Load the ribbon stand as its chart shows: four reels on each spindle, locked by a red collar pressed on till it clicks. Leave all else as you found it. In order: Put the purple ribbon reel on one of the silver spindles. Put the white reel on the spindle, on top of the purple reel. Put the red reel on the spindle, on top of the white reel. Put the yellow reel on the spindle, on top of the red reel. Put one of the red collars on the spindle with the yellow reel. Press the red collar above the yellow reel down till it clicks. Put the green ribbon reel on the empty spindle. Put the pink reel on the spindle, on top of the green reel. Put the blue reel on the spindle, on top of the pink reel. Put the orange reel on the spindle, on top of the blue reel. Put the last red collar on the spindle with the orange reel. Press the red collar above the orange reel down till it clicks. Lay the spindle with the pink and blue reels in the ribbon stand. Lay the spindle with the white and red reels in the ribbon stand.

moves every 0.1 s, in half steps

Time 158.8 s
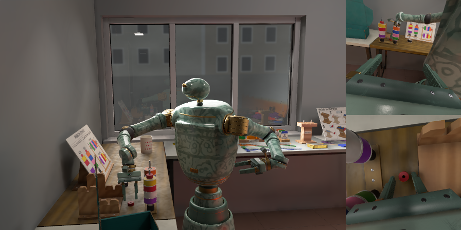C508 R447649548507594465402500479044e430587638 L582623582401515502502503600110e645593649

R501530496
R502526499
R501514498
hold
hold
R502498501500502500479
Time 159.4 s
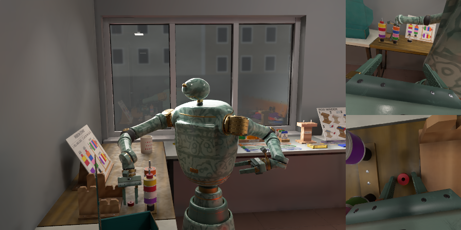C508 R447653548507593465402500479044e432590637 L582623582401515502502503600110e645593649

hold
R500500500
hold
hold
R500500500500498500494
hold
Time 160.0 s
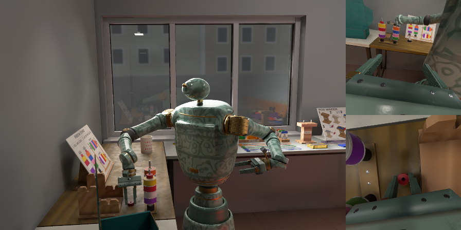C508 R447653548507593465402500479028e432590637 L582623582401515502502503600110e645593649

hold
R499474502500502500500
R495448505
R484426512500502500500
R476418520500504500500e475450522
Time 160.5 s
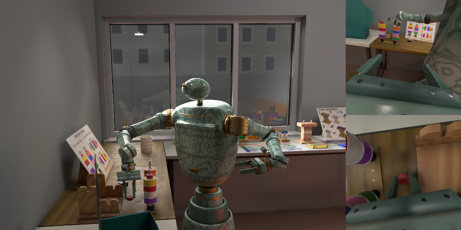C508 R446644549507593465402500480028e429585639 L582623582401515502502503600110e645593649

R470410525500506500500e473444528
R472410527501508498500e477446529
R483410531501508498500
R499408533502508501500
R519412535502506501500
